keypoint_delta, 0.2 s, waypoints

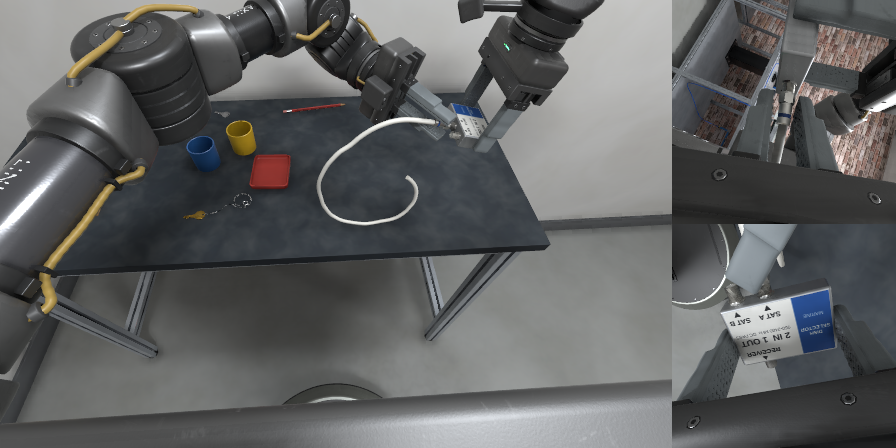R 201 299 381, -21 98 -2, -5 1 100, 74. L 148 292 372, 72 21 -67, 23 -97 -6, 18. Camera 1343, 0 82 57, 100 0 0

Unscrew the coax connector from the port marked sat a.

R501499500498501509499500490 L510459485479587509480575546
